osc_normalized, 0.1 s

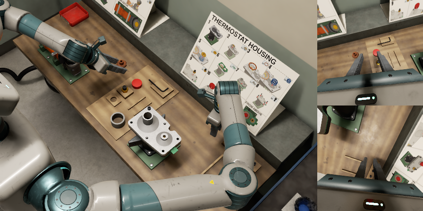R 674 -248 966, -1 1 -100, 99 16 -1, 24. L 606 230 990, 62 -10 -78, -16 -99 1, 54. Base. Camera 32 -588 2234, 38 38 -84, 71 -70 0

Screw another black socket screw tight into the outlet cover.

[0.048, -0.104, -0.053, -0.003, -0.001, 0.254, 0.62, 0.000, 0.000, 0.000, 0.000, 0.000, 0.000, 0.16, 0.000, 0.000, 0.000]
